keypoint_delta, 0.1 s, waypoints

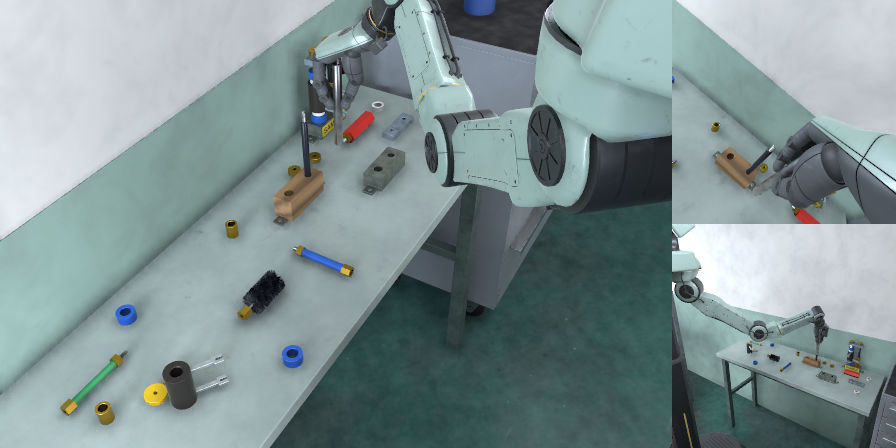R -17 719 1177, -2 100 0, -89 -2 45, 7, tips 20 43 149, 31 69 149, 8 69 150, -13 52 67. Base. Camera 952, -2 66 75, 100 3 0

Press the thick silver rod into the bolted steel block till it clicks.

R558533529494500504506500497t502519494i498491496m499491496r500500500
